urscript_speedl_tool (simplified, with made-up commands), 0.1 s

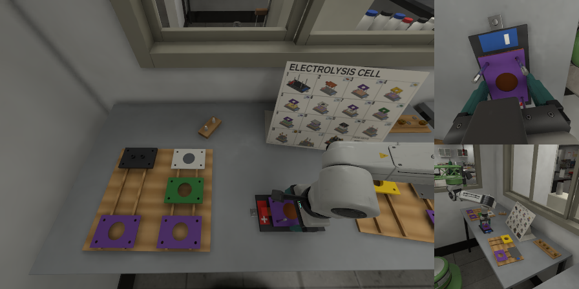R 229 494 65, 0 100 0, 1 0 -100, 84. Base. Camera 530, 0 85 52, 100 0 0

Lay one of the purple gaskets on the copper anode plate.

speedl(in_tool([0.000, 0.000, 0.000, 0.00, 0.00, 0.00]), a=5)
rq_move(0)
set_base([0.000, 0.000, 0.00])
